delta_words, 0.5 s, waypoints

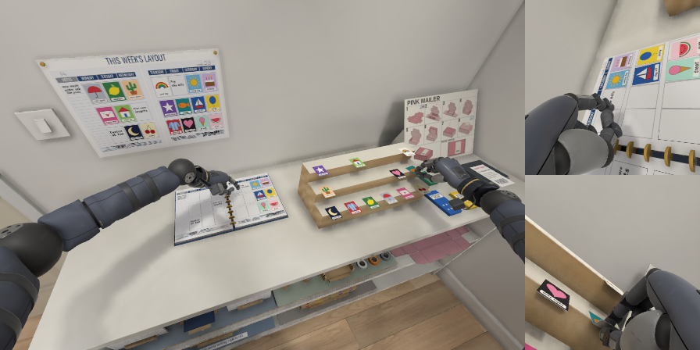R 559 482 551, -15 70 69, -20 -71 68, 0, tips 15 42 123, 17 53 125, 7 44 69, -10 40 61, -21 40 55. L -141 557 499, 2 100 3, -58 3 -81, 0, tips 33 -78 94, 29 -110 122, 6 -41 64, -10 -37 59, -22 -38 54. Base. Head -9 42. Camera 605, 0 67 74, 100 0 0

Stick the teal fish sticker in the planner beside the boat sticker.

R left 7 up 40 near 6t501509497i501491497m500500494r499501496l500501497 L right 0t500500500i500500500m500500500r500500500l500500501 B500500500
